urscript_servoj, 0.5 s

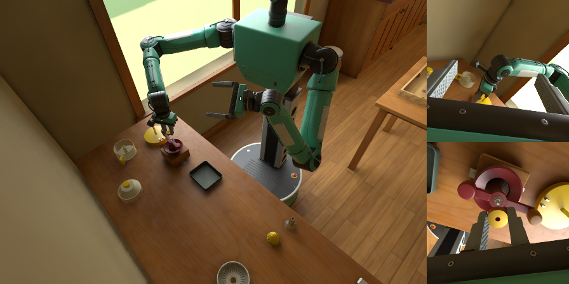R joints 81 52 -93 106 82 -82 -147, 564 -269 199, 0 -1 -100, 37 -93 1, 26. L joints 39 16 -16 129 -113 67 20, 526 22 521, 40 -91 -7, -82 -39 41, 110. Torso joints 784. Base. Camera 1056 524 1126, -47 -46 -76, -63 77 -8
servoj([1.4175, 0.9056, -1.6191, 1.8417, 1.4256, -1.4366, -2.5671]) # right
rq_move(194) # right
servoj([0.6732, 0.2794, -0.2873, 2.2452, -1.9775, 1.1706, 0.3452]) # left
rq_move(0) # left
set_torso([0.784])
set_base([0.000, 0.000, 0.0000])

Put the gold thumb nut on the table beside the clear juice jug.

servoj([1.4165, 0.8878, -1.6040, 1.7485, 1.4339, -1.4453, -2.5015]) # right
rq_move(220) # right
set_base([0.000, 0.000, -0.0002])
